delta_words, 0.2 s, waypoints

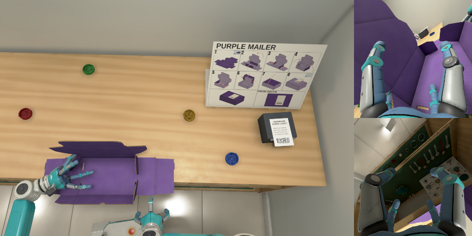R -91 1051 -22, -6 90 43, -9 -43 90, 92, tips 0 -53 123, 53 0 123, 0 53 123, -52 0 123. L -348 949 137, 92 -1 39, 39 -14 -91, 126, tips 0 74 122, 74 0 122, 0 -73 123, -68 0 126. Base. Camera 1845, 1 94 34, 100 -1 0

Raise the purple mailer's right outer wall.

R left 2 down 47 away 6 tipaway 0 open 1t500500500i500500500m500501500r500500500 L left 1 down 11 near 3 tipnear 1 tipleft 1 close 7t500500500i500500500m500504502r462500472 B500500500
